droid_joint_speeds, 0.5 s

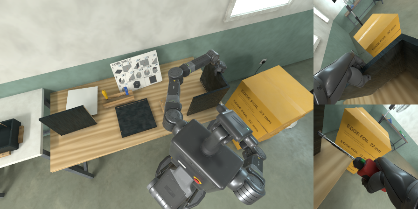R joints 52 1 -81 69 12 -84 94, 515 33 799, 4 -1 -100, 92 -38 4, 0, tips 16 37 120, 21 52 123, 5 44 119, -12 48 120, -28 66 109. L joints 82 43 -75 59 89 -60 -19, 643 315 1031, 0 4 -100, -85 52 2, 8, tips 14 -32 124, 20 -56 125, 1 -54 125, -12 -52 121, -27 -52 108. Torso joints 358. Base. Camera -295 1 2033, 34 38 -86, 73 -69 -2

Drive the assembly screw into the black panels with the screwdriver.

[-0.02, 0.07, -0.02, 0.12, -0.06, -0.04, 0.04, 1.00, 0.000, 0.000, 0.000, 0.000, 0.000, 0.000, 0.000, 0.000, 0.000, 0.000, 0.000, 0.000, 0.000, 0.000, 0.000, 0.01, 0.01, 0.00, 0.02, -0.01, -0.01, 0.02, 1.00, 0.000, 0.000, 0.000, 0.000, 0.000, 0.000, 0.000, 0.000, 0.000, 0.000, 0.000, 0.000, 0.000, 0.000, 0.000, 0.000, 0.000, 0.000, 0.000]
